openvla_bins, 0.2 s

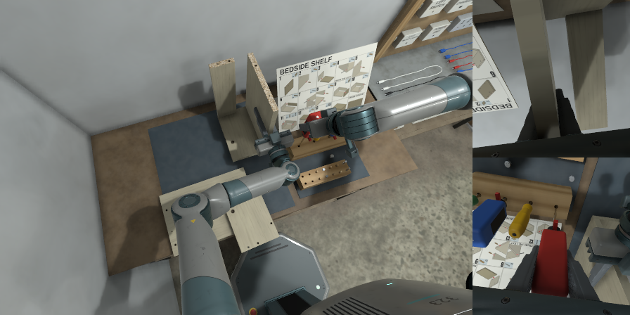R 254 -113 816, -15 -12 98, -95 29 -11, 42. L 88 -175 870, -31 -89 34, -95 30 -10, 18. Base. Camera 1810, 0 -35 -94

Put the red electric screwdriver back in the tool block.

128 128 128 128 128 128 63 128 133 140 128 128 128 0 128 128 128
